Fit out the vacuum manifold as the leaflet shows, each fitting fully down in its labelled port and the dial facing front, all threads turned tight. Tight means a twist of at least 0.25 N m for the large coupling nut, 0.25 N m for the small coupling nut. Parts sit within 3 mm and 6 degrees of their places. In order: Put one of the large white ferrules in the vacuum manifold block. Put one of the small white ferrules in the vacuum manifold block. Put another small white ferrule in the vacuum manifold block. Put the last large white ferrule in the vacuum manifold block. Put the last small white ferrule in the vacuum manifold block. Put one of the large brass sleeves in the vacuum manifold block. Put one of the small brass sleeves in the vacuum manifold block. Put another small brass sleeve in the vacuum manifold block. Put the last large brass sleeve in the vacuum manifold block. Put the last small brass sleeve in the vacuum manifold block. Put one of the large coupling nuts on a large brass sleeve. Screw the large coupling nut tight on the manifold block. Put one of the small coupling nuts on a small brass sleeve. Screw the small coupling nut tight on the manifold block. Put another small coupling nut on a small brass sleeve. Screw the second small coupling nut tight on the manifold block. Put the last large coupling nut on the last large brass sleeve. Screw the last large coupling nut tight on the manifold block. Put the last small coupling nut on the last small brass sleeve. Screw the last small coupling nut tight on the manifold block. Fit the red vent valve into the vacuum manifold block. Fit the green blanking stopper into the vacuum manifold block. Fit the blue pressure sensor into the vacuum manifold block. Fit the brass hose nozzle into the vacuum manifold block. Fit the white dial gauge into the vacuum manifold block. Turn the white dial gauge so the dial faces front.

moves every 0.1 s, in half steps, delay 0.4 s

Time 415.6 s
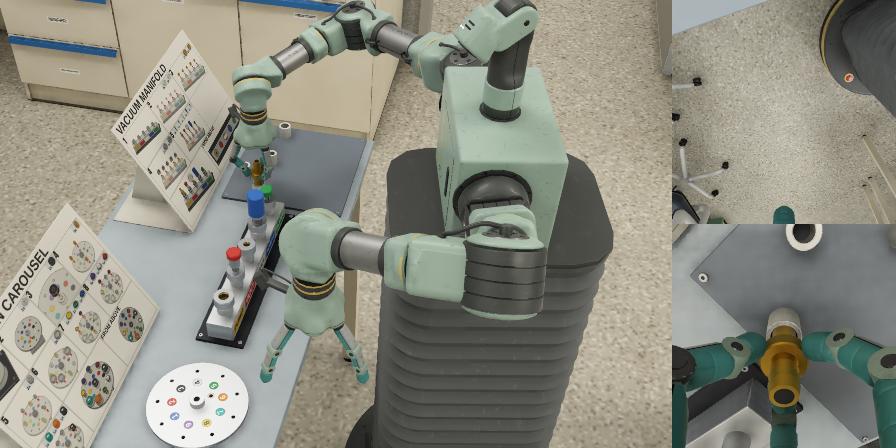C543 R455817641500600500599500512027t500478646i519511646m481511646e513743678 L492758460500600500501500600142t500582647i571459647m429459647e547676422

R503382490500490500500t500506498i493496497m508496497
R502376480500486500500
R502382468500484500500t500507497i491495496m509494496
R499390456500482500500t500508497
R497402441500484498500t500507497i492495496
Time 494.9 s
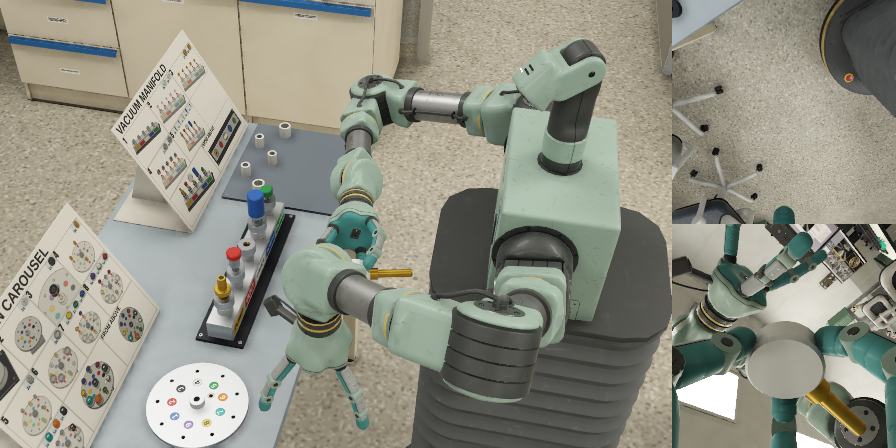C543 R507746491496494400597524495043t500472646i526515646m474515646e521753619 L494758443500600500521500598142t500582647i571459647m429459647e540676395

hold
R504494500500502502500
R502492502
R498490502500504504500
R494488503500506504500
R487484504501510508500t499517493i479488490m523485488e492460503
R481480506501514510500e491452505
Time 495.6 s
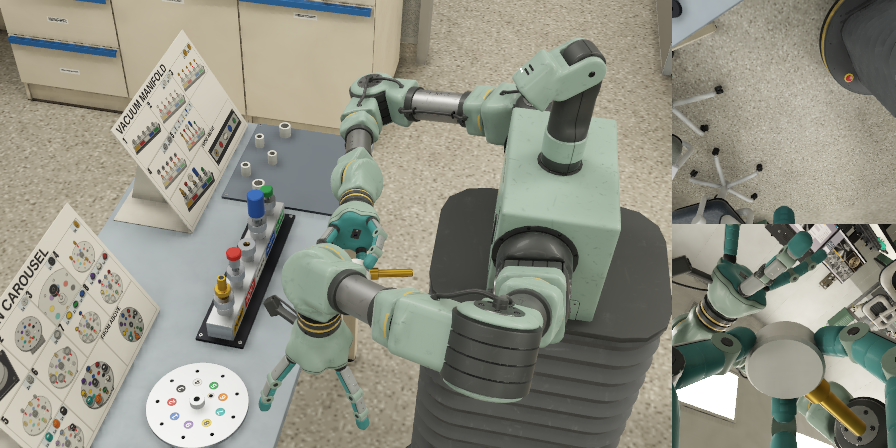C543 R507746491496494400597524495043t500472646i526515646m474515646e521752619 L494758443500600500521500598142t500582647i571459647m429459647e540676395

R475478509501518512500e491442505
R468476512502522514500e493440505
R462474517502524516500
R457474521504528521500e499450506
R450476526505532525500e503460510
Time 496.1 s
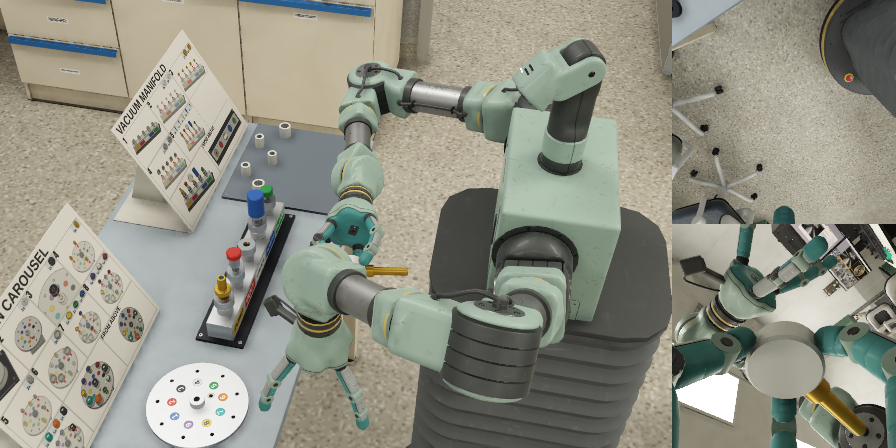C543 R505744491492494401596528490043t500471646i526515646m474515646e519745620 L494758443500600500521500598142t500582647i571459647m429459647e540676395

R444478533509538527500e505468509
R432480542512544532500e508482513
R425486551515550538500e510494515
R418492564521556543500e512510514
R412504576528562548500e514526518
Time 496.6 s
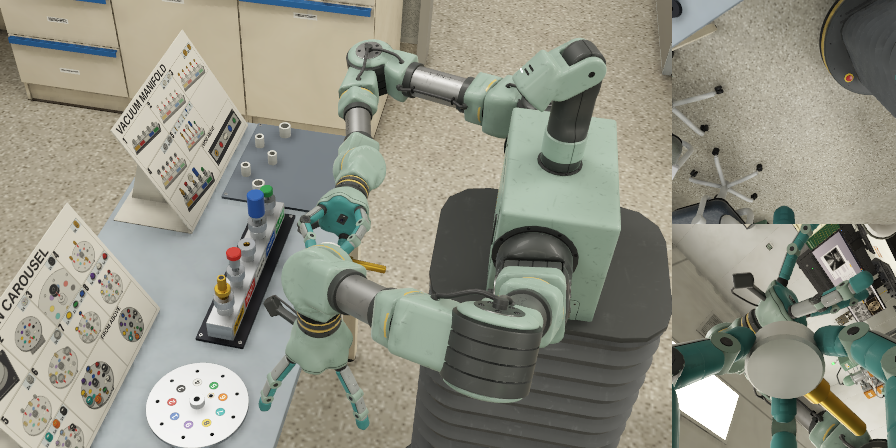C543 R497740494478494403590537477043t500471646i526515646m474515646e519734621 L494758443500600500521500598142t500582647i571459647m429459647e540676395

R408518590538570551500e514540518
R409532602548574552500e514554514
R416542611556576549500e515564510
R428552614561576544500e516578504
R439558615562574538500e516582500
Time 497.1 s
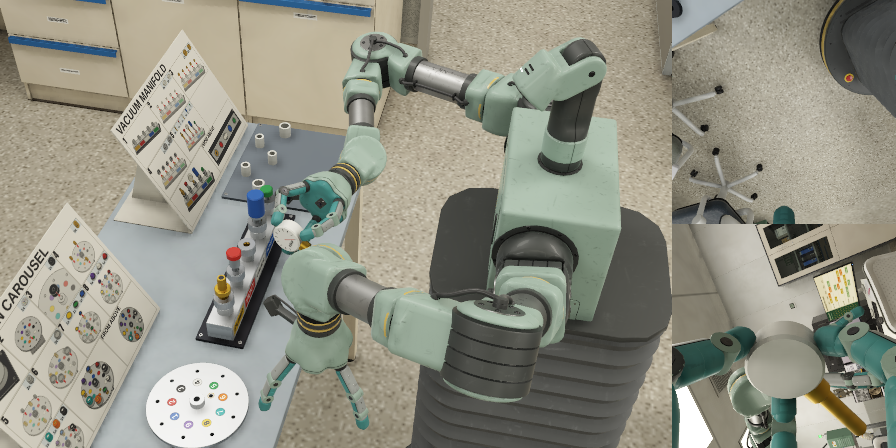C543 R480738505446494416563563455043t500471646i526515646m474515646e521733624 L494758443500600500521500598142t500582647i571459647m429459647e540676395

R454564615563572530500e519588496
R464566614560568523500t499518494i480489491m522485489e520586488
R476568610557566515500e522588489
R487566607553564511500e524586485
R498564600550560504500e524582483
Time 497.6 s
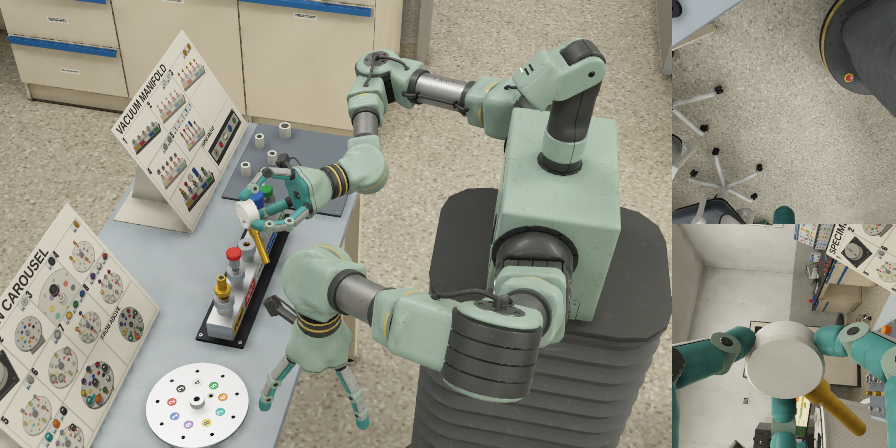C543 R462747527414496450516592464043t500471646i526515646m474515646e524745626 L494758443500600500521500598142t500582647i571459647m429459647e540676395

R504562595544556501500e526576483
R511558590538552499500
R516554583533548496500
R521546575529542495500
R522538565525536495500
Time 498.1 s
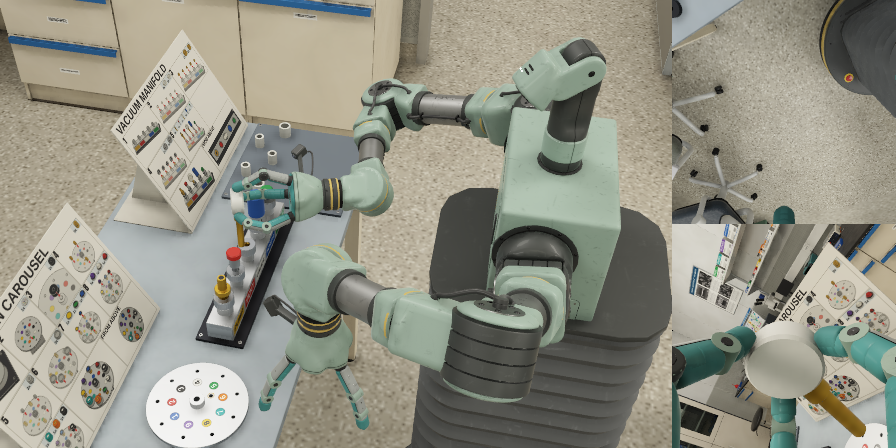C543 R456760550400498491498600500043t500471647i526515646m474515646e529761624 L494758443500600500521500598142t500582647i571459647m429459647e540676395

R522530553519530496500
R519522543515524496500
R514516530510516497500
R510510519506510499500
R507504511
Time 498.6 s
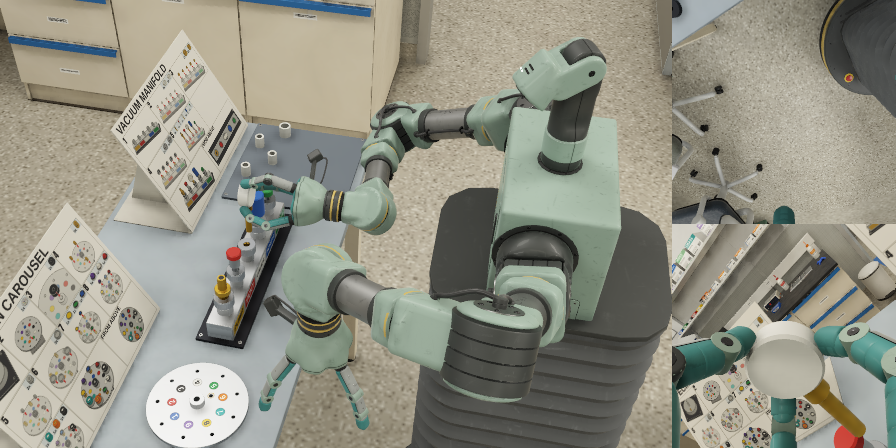C543 R459771567402499522505597523043t500471647i526515646m473515646e534773622 L494758443500600500521500598142t500582647i571459647m429459647e540676395

hold
hold
hold
hold
hold
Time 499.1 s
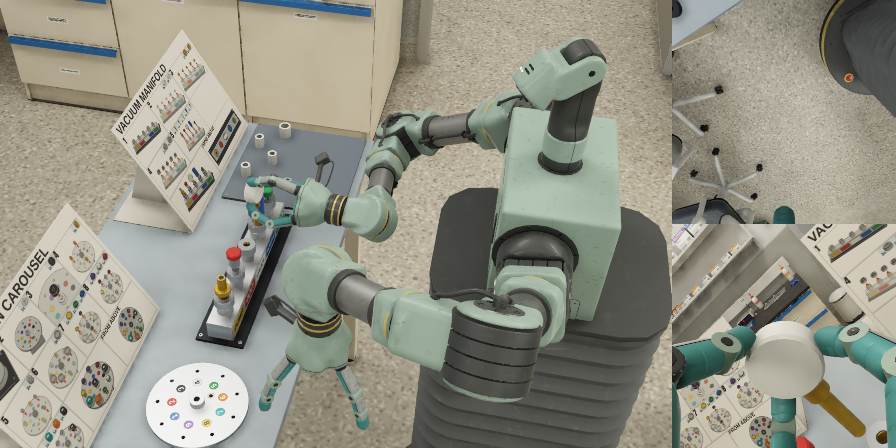C543 R461775573405499532509595530043t500471647i526515646m473515646e537778621 L494758443500600500521500598142t500582647i571459647m429459647e540676395

hold
R502496502
hold
Rt499518493m522486489
R502498502
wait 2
R494508503
R485518506
R475530509
R471540510500500502500
R475546509
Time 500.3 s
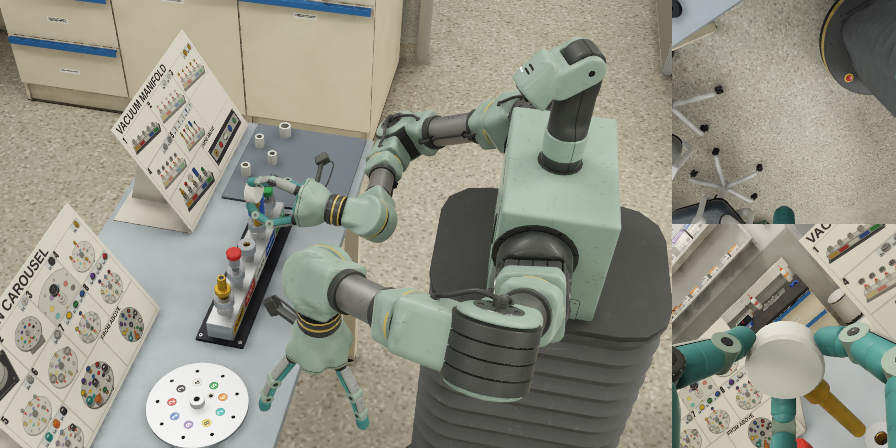C543 R461775573406499533509595530043t500471647i526515646m473515646e537778621 L494758443500600500521500598142t500582647i571459647m429459647e540676395

R481544506
R492540503
R498532502
R502522502
R502514502
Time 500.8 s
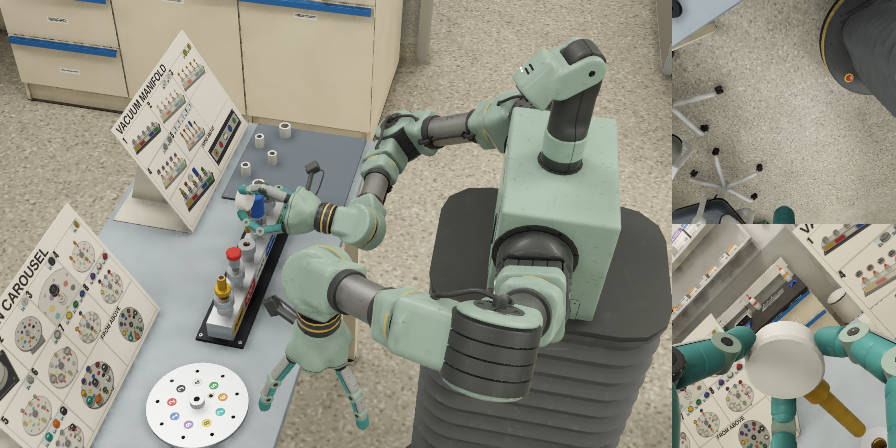C543 R456782574406498533509595530043t500471647i526515646m473515646e536777621 L494758443500600500521500598142t500582647i571459647m429459647e540676395

hold
Rt499518492i481488491
hold
hold
Rt499518493
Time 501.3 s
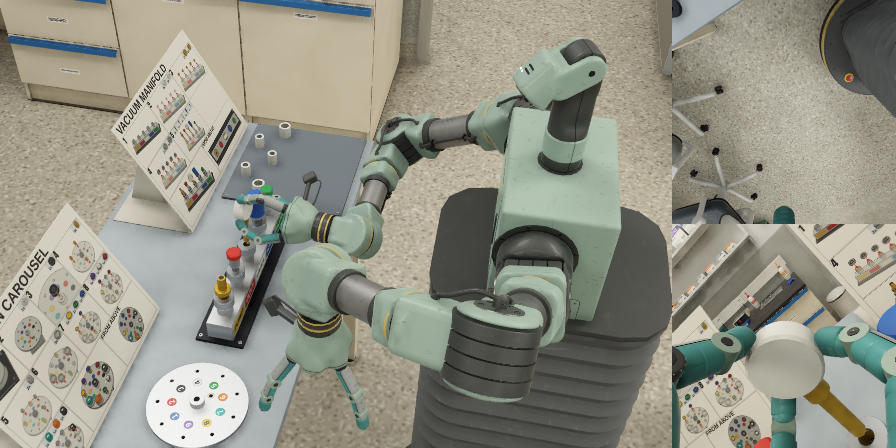C543 R455788575406498533509595530043t500471647i526515646m473515646e537779620 L494758443500600500521500598142t500582647i571459647m429459647e540676395

hold
R504498500
R504502500
R506506501
R504510500
R504510500e496498498
R504512502
R504510502
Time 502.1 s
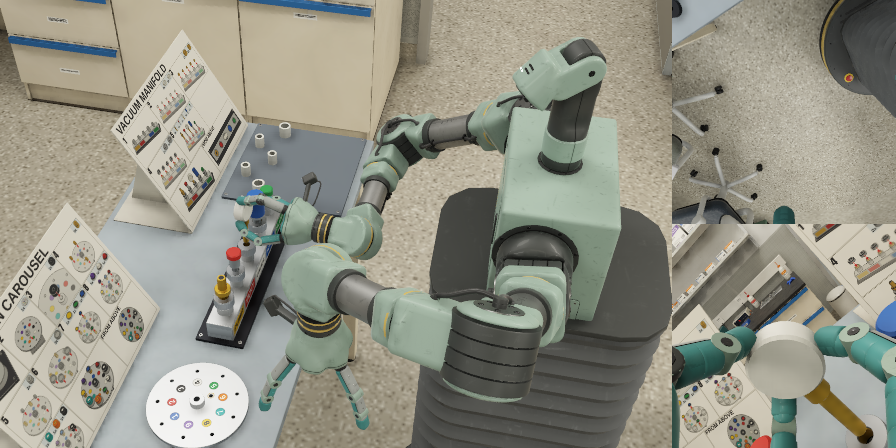C543 R455789574406498533509595530043t500472646i526515646m474515646e537779620 L494758443500600500521500598142t500582647i571459647m429459647e540676395

R502512502
R502512500
R502512500
R504512500
R504510502
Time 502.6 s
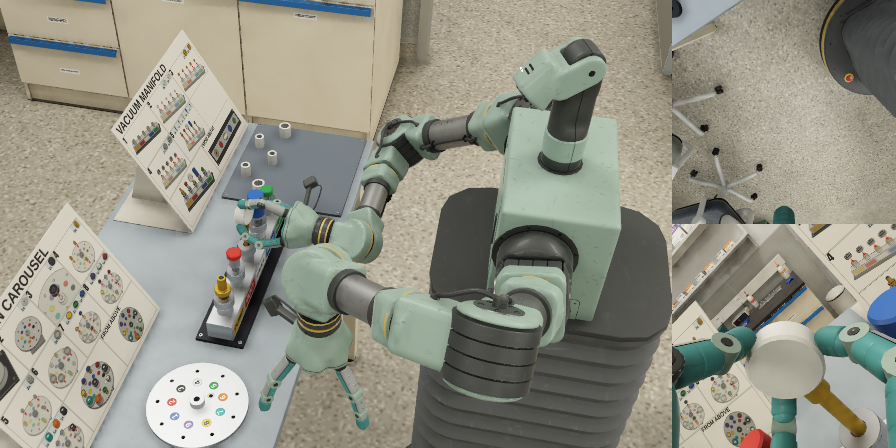C543 R455791574406498533509595530043t500472646i526515646m474515646e537780619 L494758443500600500521500598142t500582647i571459647m429459647e540676395

R504510502
R504510502
R504512502t499517493
R504512502t499517493
R502512502t499518494
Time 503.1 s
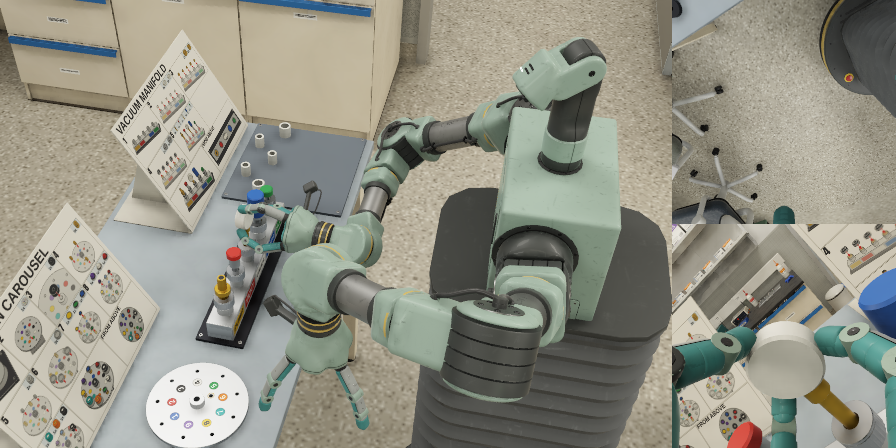C543 R455794574406498533509595530043t500472646i526515646m473515646e537781619 L494758443500600500521500598142t500582647i571459647m429459647e540676395

R502512500t499518494i482488492
R502512500t499518493
R504512500
R504512502
R504512502
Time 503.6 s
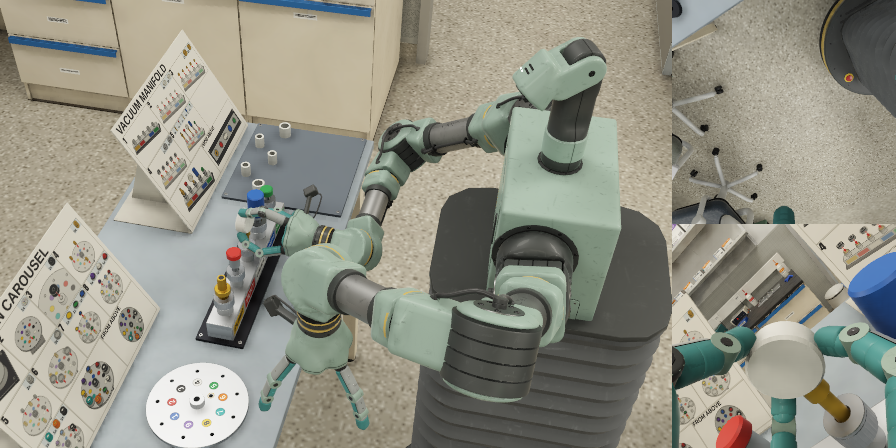C543 R455797574406498533509595530043t500471646i526515646m473515646e538782618 L494758443500600500521500598142t500582647i571459647m429459647e540676395

R504512502
R504510500
R504510500
hold
R504506502t499518493m524485488
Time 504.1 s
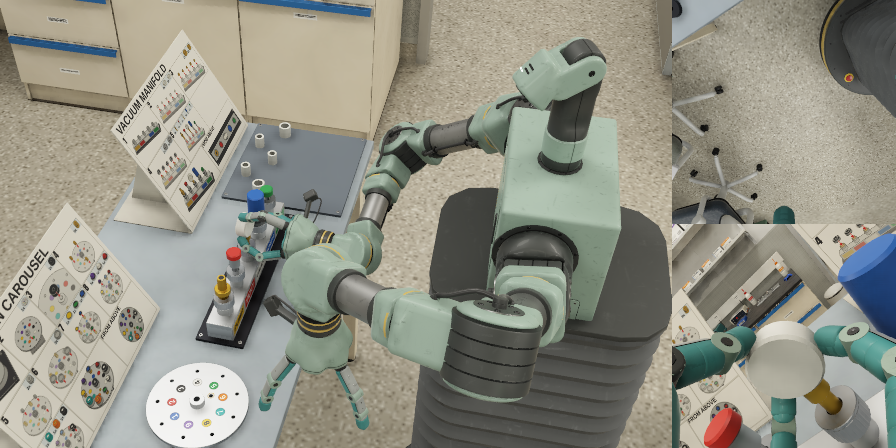C543 R455799574406498533509595530043t500471647i526515646m473515646e538783618 L494758443500600500521500598142t500582647i571459647m429459647e540676395

R502498502500500500500
hold
hold
Rt499519493i481490492m522487489
hold
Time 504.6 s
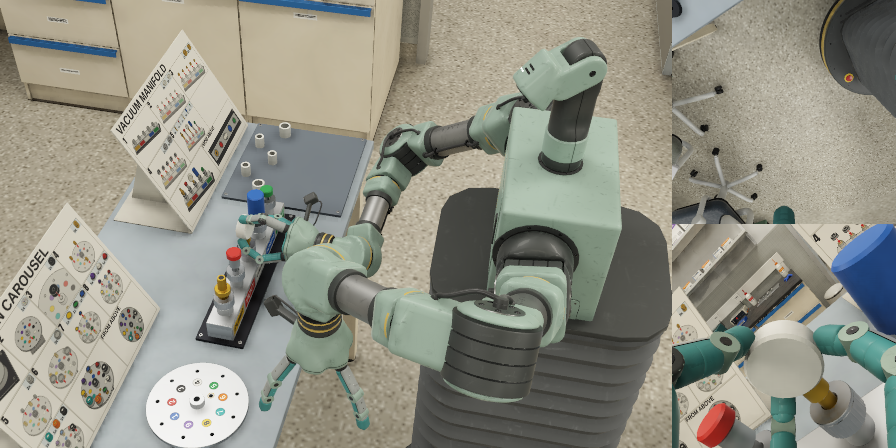C543 R455801574406498533508595530043t500471647i526514646m474514646e539784617 L494758443500600500521500598142t500582647i571459647m429459647e540676395

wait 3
Rt499517494i483490493m520488491
R504498502t499508498i492496498m509494497
Rt500499500i501500500m499500500
Rt500498500i501501500m499501500
Rt500497500i502501500m498501500
Rt500497500i503502500m497502500
Rt500493500i505504500m495504500
Rt500495499i504503500m496503500
Ri503502500
